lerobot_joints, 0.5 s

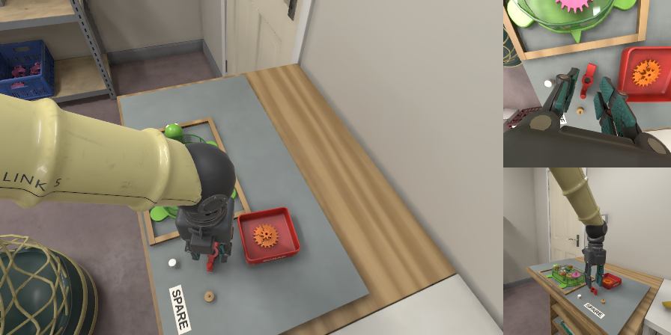R joints 151 14 -4 103 -13 -47 121, 724 -366 66, 1 0 -100, 84 -54 1, 38. Torso joints 463. Camera 668 -559 594, 32 49 -81, 88 -48 6
{"j1.pos": 151.3, "j2.pos": 13.8, "j3.pos": -4.4, "j4.pos": 103.0, "j5.pos": -13.1, "j6.pos": -47.1, "j7.pos": 121.0, "grip.pos": 34, "t1.pos": 462.6}

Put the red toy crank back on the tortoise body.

{"j1.pos": 149.3, "j2.pos": 14.0, "j3.pos": -4.4, "j4.pos": 103.6, "j5.pos": -13.3, "j6.pos": -44.6, "j7.pos": 121.2, "grip.pos": 34, "t1.pos": 462.5}
